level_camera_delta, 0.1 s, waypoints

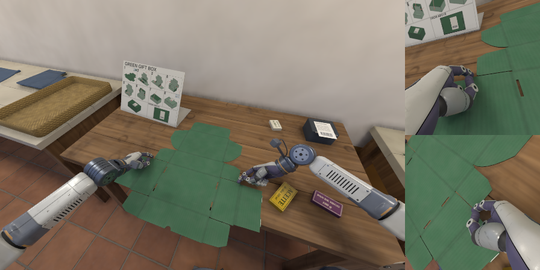R 179 562 276, -59 49 -64, -28 62 73, 0, tips 33 78 94, 28 109 121, 6 40 64, -10 37 59, -22 38 55. L -253 604 393, 31 95 9, 3 9 -100, 0, tips 32 -78 94, 29 -109 122, 6 -41 64, -10 -37 59, -22 -37 55. Base. Head -7 45. Camera 603, 0 70 71, 100 0 0

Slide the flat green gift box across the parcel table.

R504493501500500499500t500500500i500501500m500500500r500500500l500500500 L498494503499500500501t500500500i500501500m500500500r500500500l501501500 B500500500 E500497
